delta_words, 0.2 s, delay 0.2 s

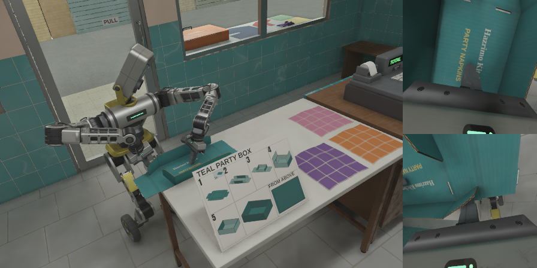R -340 857 1094, 22 97 14, -82 26 -50, 0. L -137 875 1131, -29 94 -18, -52 1 85, 0. Base. Camera 1732, -6 54 84, 99 10 0

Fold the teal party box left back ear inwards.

R right 37 down 1 near 11 tipaway 0 open 3 L down 6 tipaway 0 B500500500
